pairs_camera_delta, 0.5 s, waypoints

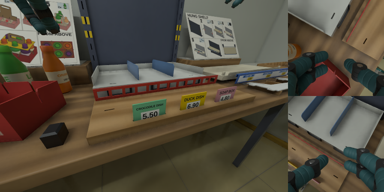R 243 -267 254, -45 59 67, 60 -35 72, 23, tips 0 -20 145, 12 19 146, -12 20 146. L -173 -130 170, 13 75 65, 71 38 -58, 24, tips 0 21 146, 12 -20 146, -12 -20 146. Base. Head -19 26. Camera 122, 0 -90 -44

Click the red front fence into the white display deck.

R: position x=-1 y=+0 z=+0 rotation rx=-0.2 ry=-0.1 rz=-0.2 grip=+1 thumb thumb_x=+0 thumb_y=-1 thumb_z=+0 index index_x=+0 index_y=+1 index_z=+0 middle middle_x=+0 middle_y=+0 middle_z=+0 | L: position x=+184 y=+9 z=+77 rotation rx=-4.3 ry=+10.5 rz=+16.2 grip=-1 thumb thumb_x=+0 thumb_y=+0 thumb_z=+0 index index_x=+0 index_y=+0 index_z=+0 middle middle_x=+0 middle_y=+0 middle_z=+0 | base forward=+0 left=+0 turn_left=+0.0
